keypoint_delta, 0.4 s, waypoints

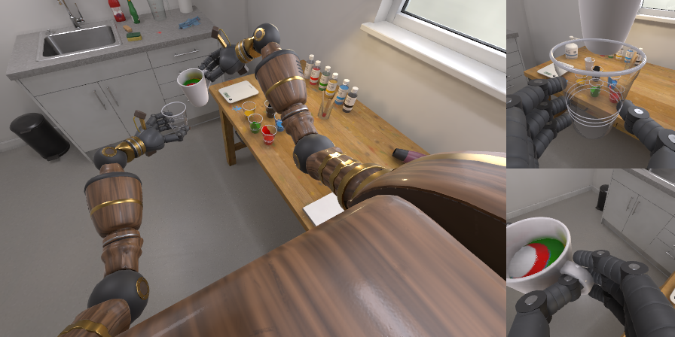R -153 393 698, -81 54 24, 17 -17 97, 0, tips 0 -8 143, 23 -8 140, 0 1 145, -23 2 145. L -256 503 569, 52 21 83, 85 0 -53, 52, tips 0 38 145, 23 -34 146, 0 -31 147, -23 -27 147. Camera 851, 0 80 61, 100 0 0

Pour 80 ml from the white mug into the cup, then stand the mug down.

R463464495515521491507511498t500517490i500499500m500488494r500486493 L500499499488500508513500492t500495499i500503500m500504500r500502499
